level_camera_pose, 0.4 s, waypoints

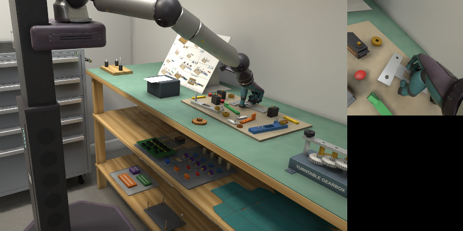R 335 446 1297, 0 100 0, 76 0 65, 21, tips 17 21 107, 17 71 108, 6 44 68, -9 40 60, -21 40 54. Base. Camera 1301, 1 36 93, 100 -4 0
R584612574500600500576500565021t500500500i500500500m500500500r500500500l500500500 B500500500

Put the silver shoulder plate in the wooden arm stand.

R584608574500600500576500565007t501516495i502486494m500500496r500500497l500500498
